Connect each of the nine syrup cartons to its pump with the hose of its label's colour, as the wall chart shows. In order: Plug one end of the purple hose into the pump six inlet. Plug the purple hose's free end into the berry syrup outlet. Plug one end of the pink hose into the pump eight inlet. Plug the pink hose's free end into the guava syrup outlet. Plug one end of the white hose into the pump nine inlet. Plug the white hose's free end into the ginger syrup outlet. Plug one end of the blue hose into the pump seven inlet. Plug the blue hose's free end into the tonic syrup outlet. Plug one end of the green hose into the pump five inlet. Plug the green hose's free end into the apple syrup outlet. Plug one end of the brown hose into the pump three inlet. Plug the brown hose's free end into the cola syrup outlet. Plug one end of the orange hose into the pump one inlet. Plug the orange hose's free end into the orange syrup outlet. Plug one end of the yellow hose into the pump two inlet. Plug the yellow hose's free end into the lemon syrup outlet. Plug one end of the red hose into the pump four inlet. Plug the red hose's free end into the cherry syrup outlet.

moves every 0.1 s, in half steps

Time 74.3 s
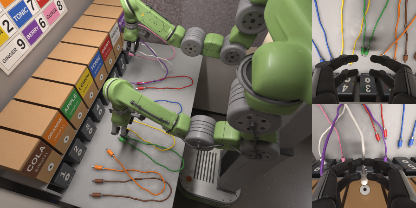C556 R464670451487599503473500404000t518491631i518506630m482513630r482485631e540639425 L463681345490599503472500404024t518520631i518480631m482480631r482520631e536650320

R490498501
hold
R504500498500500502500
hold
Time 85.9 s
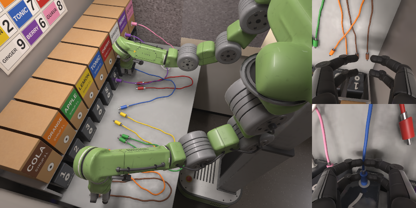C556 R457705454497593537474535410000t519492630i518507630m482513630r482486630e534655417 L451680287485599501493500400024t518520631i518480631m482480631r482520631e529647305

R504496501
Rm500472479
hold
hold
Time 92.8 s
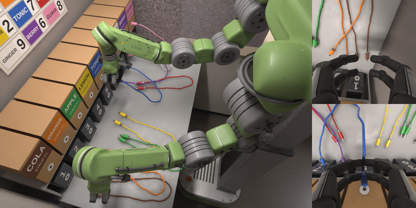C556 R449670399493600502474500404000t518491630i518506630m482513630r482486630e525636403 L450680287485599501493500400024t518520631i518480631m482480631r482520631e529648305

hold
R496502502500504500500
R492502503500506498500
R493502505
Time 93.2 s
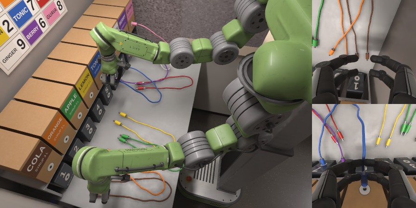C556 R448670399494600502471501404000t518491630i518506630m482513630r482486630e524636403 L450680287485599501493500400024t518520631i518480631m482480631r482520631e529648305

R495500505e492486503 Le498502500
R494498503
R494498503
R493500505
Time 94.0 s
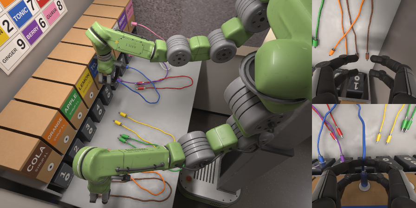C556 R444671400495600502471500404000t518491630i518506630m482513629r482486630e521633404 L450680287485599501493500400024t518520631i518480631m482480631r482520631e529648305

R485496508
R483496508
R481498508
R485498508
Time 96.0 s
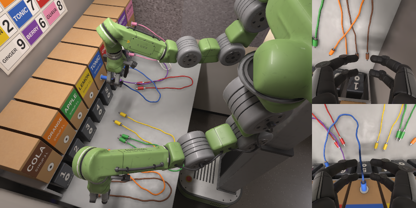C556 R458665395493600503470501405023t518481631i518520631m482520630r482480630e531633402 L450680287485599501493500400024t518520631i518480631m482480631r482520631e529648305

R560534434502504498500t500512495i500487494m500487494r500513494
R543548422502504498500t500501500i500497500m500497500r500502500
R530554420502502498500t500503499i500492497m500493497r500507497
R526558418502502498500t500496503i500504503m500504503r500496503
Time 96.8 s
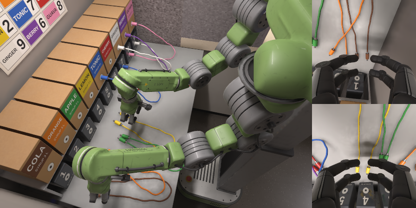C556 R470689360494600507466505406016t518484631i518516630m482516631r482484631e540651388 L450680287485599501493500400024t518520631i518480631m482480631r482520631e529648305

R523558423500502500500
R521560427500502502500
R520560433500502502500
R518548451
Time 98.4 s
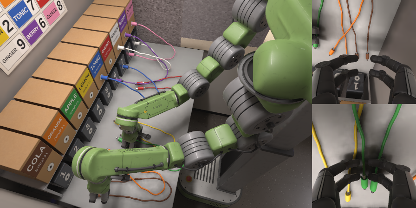C556 R468715344494600508464505407016t518484631i518516630m482516630r482484631e538656379 L450680287485599501493500400024t518520631i518480631m482480631r482520631e529648305

hold
hold
hold
hold
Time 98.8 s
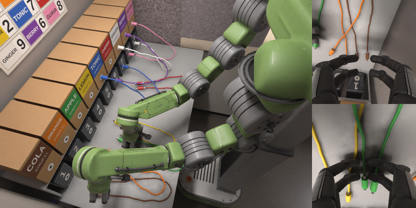C556 R468715345494600508464505407016t518484631i518516630m482516630r482484631e538657380 L450680287485599501493500400024t518520631i518480631m482480631r482520631e529648305

R502502502t500505500i500496500m500496500r500505500
R502504502t500506500i500495500m500495500
Rr500505500
Rt500504500i500495500m500496501r500505500
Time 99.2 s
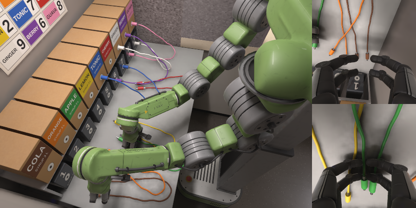C556 R468715344494600508464505407007t518489631i518512630m482512630r482488631e538657380 L450680287485599501493500400024t518520631i518480631m482480631r482520631e529648305

Rt500503500i500495500m500496501r500505500
Rt500503500i500495500m500501501r500501500
Rt500504500i500494500m500501500r500500499
Rt500505499i500497499
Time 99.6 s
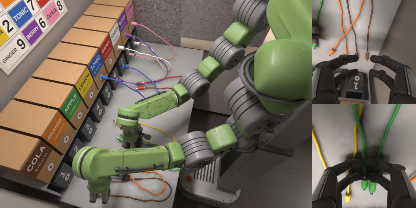C556 R468715344494600508464505407003t518491632i518510632m482511631r482489632e538657380 L450680287485599501493500400024t518520631i518480631m482480631r482520631e529648305

Rt500506499i500499499
Rt500505496i500492495m500494497r500507496
Rt500511491i500481487m500483490r500518489
Rt500517485i500471478m500474481r500526481
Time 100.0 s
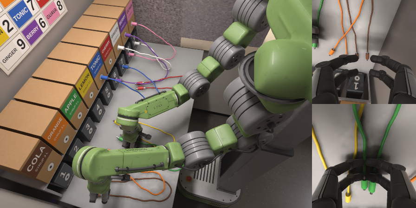C556 R468715344494600507464505407001t518494631i518510631m482510630r482491630e538657380 L450680287485599501493500400024t518520631i518480631m482480631r482520631e529648305

Rt500519484i500470476m500473479r500527479
R502476504
R503442508t500518485
R498424531502498500500t500516487i500473480m500476482r500525482
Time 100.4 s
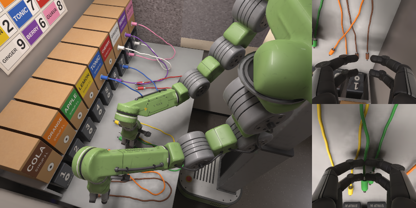C556 R468708346494600508464505407000t518494630i518509630m482510630r482491629e538656380 L450680287485599501493500400024t518520631i518480631m482480631r482520631e529648305

R495426559506496499500t500518485i500471477m500473479r500527479
R490448584508494499500
R484476601508494499500
R464492597508492497500
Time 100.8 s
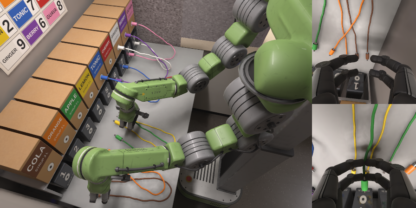C556 R465699364494599512468509406000t518494630i518509630m482509630r482491630e538655386 L450680287485599501493500400024t518520631i518480631m482480631r482520631e529648305

R442498584510492497500
R437504580514492498500
R446510583520494498500
R471516590524496497500
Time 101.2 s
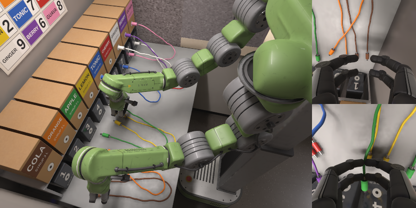C556 R453701380496598521473519406000t518494630i518509630m482509630r482491629e529650390 L450681287485599501493500400024t518520631i518480631m482480631r482520631e529648305

R496518595524498497500
R510518583522500497500
R512512561516500498500
R504506534i500472478m500474480r500526480
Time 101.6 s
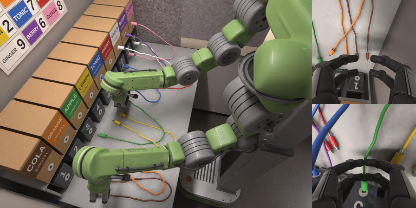C556 R453704397498594535475533409000t518494631i518509630m482509630r482491629e529652394 L450680287485599501493500400024t518520631i518480631m482480631r482520631e529648305

R498500514504500500500t500514489i500477484m500479485r500521485
Rt500510492i500482489m500484490r500516490
R500498500t500508494i500485492m500487493r500513493
Ri500485491
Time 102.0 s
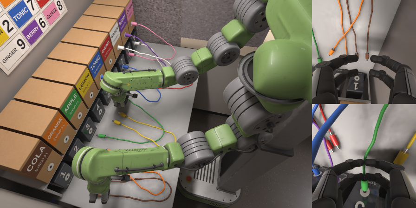C556 R453705399499593537475535410000t518493631i518509631m482510630r482491630e529652394 L450681287485599501493500400024t518520631i518480631m482480631r482520631e529648305

hold
Rr500514492
R502498502500500498500
R500498502497502492500
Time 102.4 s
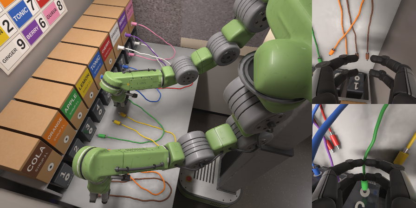C556 R453705399500593536475535410000t518493631i518509631m482510630r482491630e528651394 L450680287485599501493500400024t518520631i518480631m482480631r482520631e529648305

R498498502497504488500
R498496502497504488500
R502498502497502490500
R502496502
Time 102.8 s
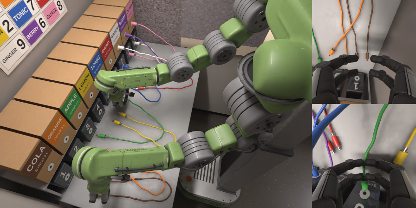C556 R452705399508594534476535410000t518493631i518509631m482510630r482491630e523646394 L450680287485599501493500400024t518520631i518480631m482480631r482520631e529648305

hold
hold
hold
R496498502500502502500
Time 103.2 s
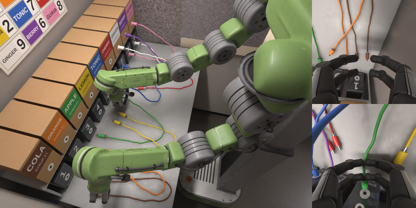C556 R452704399508594534476535410000t518493631i518509631m482509630r482491630e523646394 L450680287485599501493500400024t518520631i518480631m482480631r482520631e529648305

R489498505501502506500
R489498505
R491498505
R491498505
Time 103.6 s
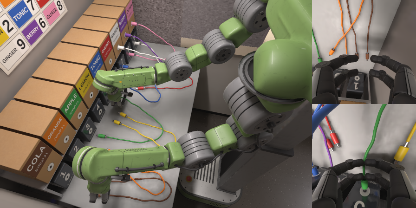C556 R450705400507594534474535410000t518493631i518509631m482510630r482491630e522645394 L450680287485599501493500400024t518520631i518480631m482480631r482520631e529648305

R487496506t500511491i500482488m500484489r500517489
R483496508t500513490i500479486m500481487r500519487
R479496511t500515489i500477484m500479485r500522485
R475496511t500516487i500475481m500476482r500524482
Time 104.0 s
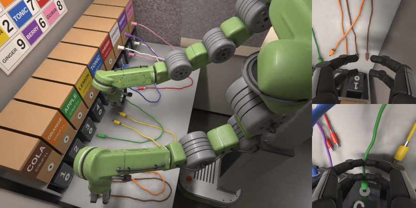C556 R449705400507594534474535410000t518493631i518509631m482509630r482491630e520644394 L451680287485599501493500400024t518520631i518480631m482480631r482520631e528648305

R471494512t500518485i500472478m500474480r500526479
R466492514t500519485i500472477m500473479r500528478
R460492517
R458492517r500528478
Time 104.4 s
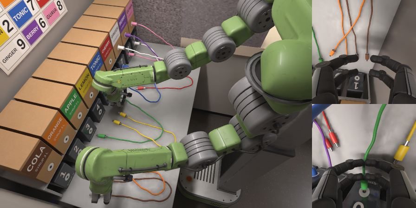C556 R449706400508594534474535410000t518494631i518509630m482509630r482491630e518642394 L452679287484599502493500400024t518520631i518480631m482480631r482520631e529648305

R460490515
R467488514
R475490513
R477490511
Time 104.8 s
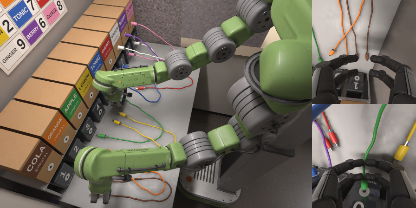C556 R449706400507594534474535410000t518494631i518509630m482509630r482491630e519643394 L451680287485599502493500400024t518520631i518480631m482480631r482520631e528648305

hold
hold
hold
R493494505
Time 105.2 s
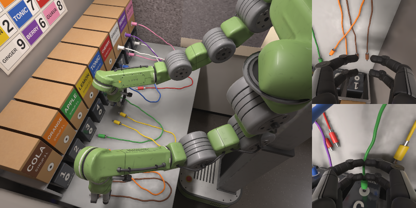C556 R449705400506594534474535410000t518494631i518509630m482509630r482491630e519644394 L451680287484599502493500400024t518520631i518480631m482480631r482520631e528648305

R510498501
R512502499i500471477m500473478
hold
R506492499t500517486i500473479m500475480r500526480
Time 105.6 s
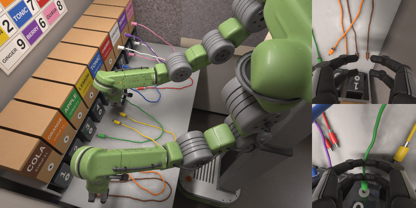C556 R450706399506594534474535410000t518494631i518509630m482509630r482491630e522646394 L449681288485599501493500400024t518520631i518480631m482480631r482520631e528648305

R504492501t500518485r500527479
R500496502t500515488i500476483m500478484r500523484
R495500505t500511492i500481488m500483489r500518489
R489500505t500509494i500485491m500487492r500514492
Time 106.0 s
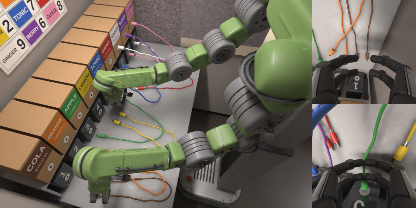C556 R450705399506594534474535410000t518494631i518509631m482509630r482491630e521645394 L450680287485599501493500400024t518520631i518480631m482480631r482520631e529648305

R489500505
R489496505t500511492i500483489m500485490r500516490
R489496505t500513491i500480487m500483488r500519488
R487496506t500514489i500478484m500480485r500521485
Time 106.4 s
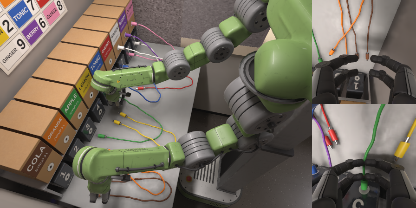C556 R448705400507594534474535410000t518493631i518509631m482509631r482491631e519643394 L450680287485599501493500400024t518520631i518480631m482480631r482520631e529648305

R483496508t500516488i500475482m500478483r500524483
R475496511t500518486i500473479m500475481r500526480
R467494512t500519484i500471476m500473478r500528477
R473496509
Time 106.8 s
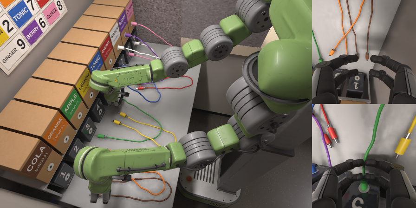C556 R446705400507594534474535410000t518494631i518509631m482508630r482491630e516639394 L451680287484599501493500400024t518520631i518480631m482480631r482520631e528648305

R477494509
R489494507
R500496504i500471477r500528478
R502496502500498500500
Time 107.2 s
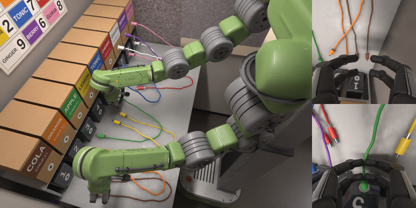C556 R446705401506594534474535410000t518494631i518509631m482508630r482491630e518642394 L450680287485599501493500400024t518520631i518480631m482480631r482520631e528648305

R500496502
hold
hold
R502498502i500472477
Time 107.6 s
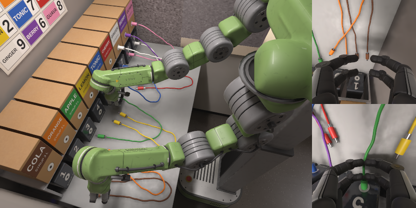C556 R446705400506594534474535410000t518494631i518509631m482509630r482491630e518642394 L450680287485599501493500400024t518520631i518480631m482480631r482520631e528648305

R504498501t500512489i500479484m500481485r500520485
Rt500498496i500497495m500497495r500504495
R506494497t500487500i500510500m500510500r500491500
R505472479496500502500t500486501i500513501m500512501r500489501
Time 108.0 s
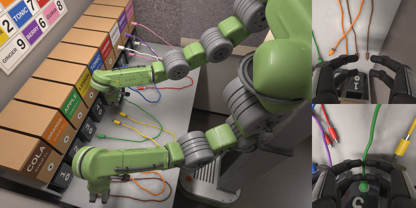C556 R447705400506594534474535410004t518490629i518510629m482510629r482489629e519643394 L450680287485599501493500400024t518520631i518480631m482480631r482520631e529648305

R507452457493498505500t500487502i500514502m500514502r500488502
R513456430487498508500t500495500i500507501m500507501r500493501
R523468410481498510500t500500499i500502500m500502500r500498500
R541470410479500513500t500502500i500499500m500499500
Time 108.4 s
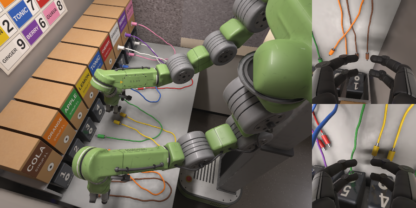C556 R449696383498597524474522406027t518479630i518521631m482521631r482479631e523644391 L450680287485599501493500400024t518520631i518480631m482480631r482520631e529648305

R559466422481500512500r500501500 L503498506
R578462446487502508500 L500506532500502500500
R590458475492504503500 L497514561500502498500
R589462517496506500500 L496522581500502496500
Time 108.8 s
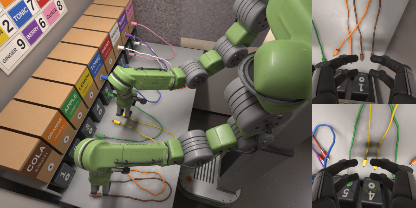C556 R463688373492598516471513405025t518480631i518521631m482520631r482480631e537651389 L449682293486599502492500400024t518520631i518480631m482480631r482520631e529649307

R580470559496506500500 L495526591500502496500
R565480587498506498500 L494526596500504498500
R551488599498506498500 L494526596500504498500
R539494604498506498500 L495528593500504498500
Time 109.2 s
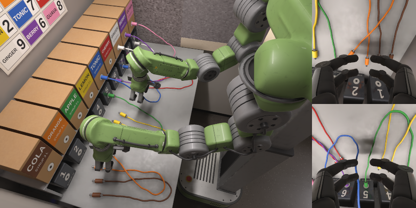C556 R479683391491599512467509406025t518480631i518520631m482520631r482480631e551653399 L448689316489599501489499401024t518520631i518480631m482480631r482520631e528652313

R535496606500506500500 L495528593502504498500
R534496609500504500500 L495530591502502498500
R532498611500504500500 L495534589502502498500
R532498611498506500500 L498540583502504498500
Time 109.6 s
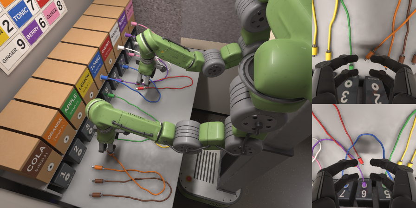C556 R485682411490599511464507407025t518480631i518520631m482520631r482480631e560655407 L447695333491600501488500401024t518520631i518480631m482480631r482520631e525655319

R532498609 L499546575500504498500
R532496609500504498500 L501542554500502498500
R534496609498506498500 L500532532
R533496607498506496500 L498520514
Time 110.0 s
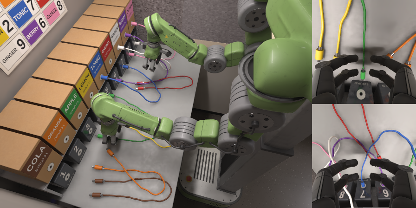C556 R491682434491599509461505408025t518480631i518520631m482520631r482480631e564654413 L446704346493600500486499401024t518520631i518480631m482480631r482520631e523658324

R531496607497504492500 L499508504
R531496605495504493500 L498502498
R531496607496506497500
R531496607498506502500
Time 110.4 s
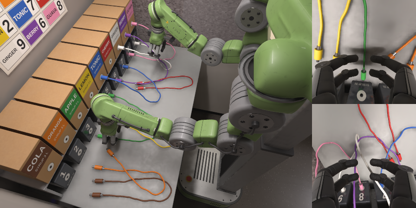C556 R499681460495600504458502409025t518480631i518520631m482520631r482480631e563650420 L446706346493600501486500401024t518520631i518480631m482480631r482520631e523658324

R533496605501504508500
R533494605503504510500
R533494601505506509500
R529496585505504507500
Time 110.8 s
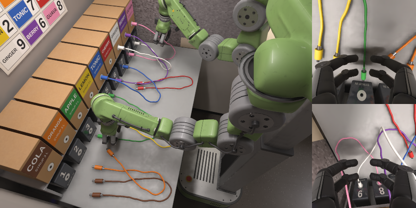C556 R505680479489599505455500411025t518480631i518520631m482520631r482480631e563652429 L446706346493600501486500401024t518520631i518480631m482480631r482520631e523658324

R522496564505502505500
R510496533
R503498510
hold
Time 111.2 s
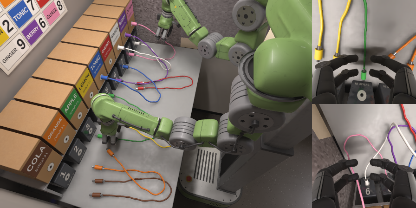C556 R507680488486599507454500411025t518480631i518520631m482520631r482480631e563652433 L446706347493600501486500401024t518520631i518480631m482480631r482520631e523658324

hold
hold
hold
R501498496
hold
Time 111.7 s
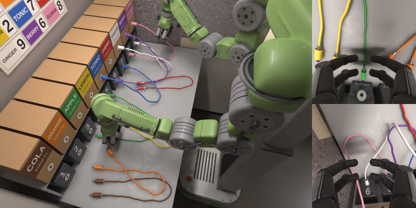C556 R507680488487599507454500411025t518480631i518520631m482520631r482480631e563652433 L446706346493600501486500401024t518520631i518480631m482480631r482520631e523658324

hold
Re511452489
Re511452489
Re511452489
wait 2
L482506500500502502500
L462516503500504502500
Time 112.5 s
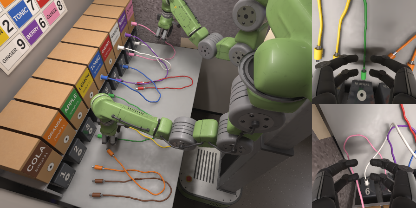C556 R507680488487599507454500411025t518480631i518520631m482520631r482480631e563652432 L445706347493600501486500401024t518520631i518480631m482480631r482520631e522658324

L454528504500504502500
L456534503500502504500
L474534499
L492530497t500495500i500503500m500503500r500497500
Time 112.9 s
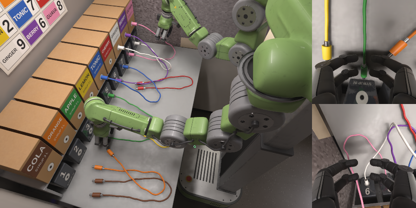C556 R507680488487599507454500411025t518480631i518520631m482520631r482480631e563652432 L435713348491600501483500401024t518520631i518480631m482480631r482520631e515657326

L502518498t500493500i500505500m500505500r500495500
Li500505500m500505500r500495500
L502500498t500496500i500505500m500505500r500495500
Lt500498500i500505500m500505500r500495500
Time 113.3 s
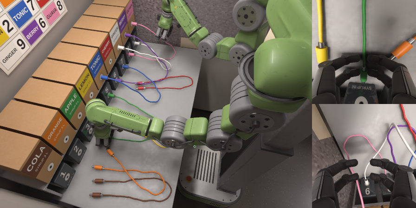C556 R508680488486599507454500411025t518480631i518520631m482520631r482480631e563652432 L435715348491600501483500401013t518514631i518485631m482484631r482516631e515658325

Lt500498500i500505500m500501500r500499500
Lt500497500i500505500
Lt500497500i500505500m500500499r500500499
Lt500496500i500505500r500500499
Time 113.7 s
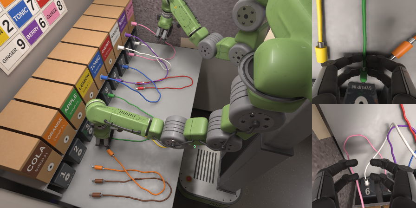C556 R507680488487599507454500411025t518480631i518520631m482520631r482480631e563652432 L435715348491600501483500401005t518511631i518490631m482485631r482516631e515658325

Lt500496499i500506499
Lt500496499i500506499
Lt500498499i500502499
Lt500493495i500512492m500512494r500488494
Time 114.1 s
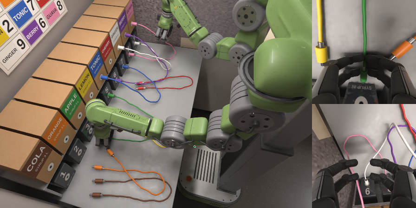C556 R507680488487599507454500411025t518480631i518520631m482520631r482480631e563652432 L435715348491600501483500401002t518510632i518492632m482484631r482516631e515658325

Lt500486489i500522483m500522486r500478486
Lt500481484i500529475m500528479r500472479
L502498500r500473480
L502476500i500528477
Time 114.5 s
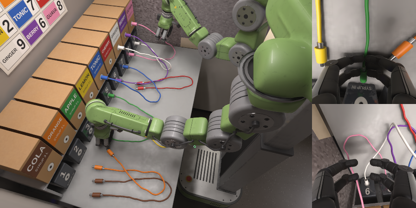C556 R507680488487599507454500411025t518480631i518520631m482520631r482480631e563652432 L435716348491600501483500401000t518509630i518493630m482486630r482513629e515658325

L502446498t500482486
L506422497500502500500
L512410497500504500500
L515406494500504498500
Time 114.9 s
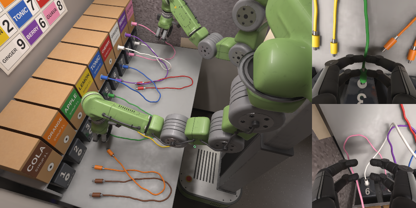C556 R507680488487599507454500411025t518480631i518520631m482520631r482480631e563652432 L436701347490599502482500402000t518509630i518493630m482486630r482513629e515654325

L521404491500506496500
L525404491500508496500
L527408491500508496500
L511414495500508496500
